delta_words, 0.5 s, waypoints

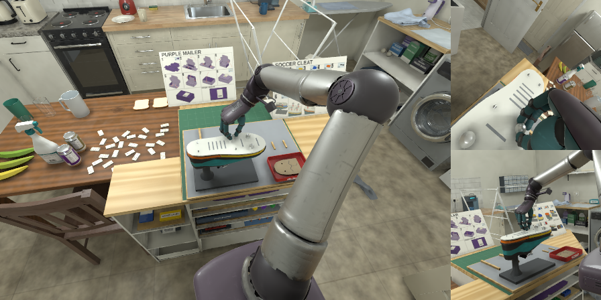R 27 541 543, 1 100 0, -95 1 -30, 9, tips 14 33 124, 24 59 125, 6 57 125, -10 40 59, -21 40 54. Base. Camera 770, 0 76 65, 100 0 0

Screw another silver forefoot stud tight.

R right 1 near 1 cw 68 close 9t503516495i498492498m500494497r500501498l500501497 B500500500
